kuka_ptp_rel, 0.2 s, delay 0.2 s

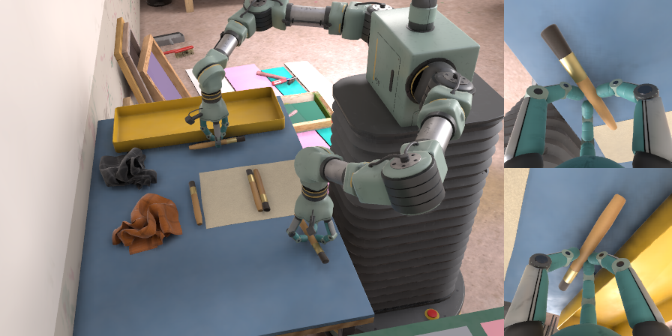R joints 95 30 -111 84 -108 86 -65, 562 -182 33, 0 -1 -100, 5 -100 1, 10, tips 0 -23 147, 6 5 146, -6 5 146. L joints 103 58 -125 129 -123 79 59, 371 283 16, 1 0 -100, 98 19 0, 19, tips 0 22 133, 12 -8 132, -13 -9 132. Torso joints 311. Base. Camera 619 1151 961, -10 -78 -62, -98 16 -5

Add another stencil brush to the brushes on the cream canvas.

R: PTP_REL {A1 0.50, A2 0.00, A3 0.06, A4 0.00, A5 0.23, A6 0.47, A7 -0.30}
R: GRIP(0.4)
L: PTP_REL {A1 0.66, A2 0.14, A3 0.24, A4 0.25, A5 0.51, A6 0.60, A7 -0.37}
L: GRIP(4.0)
L: SET_middle({middle_x -1.4, middle_y 0.5, middle_z -0.4})
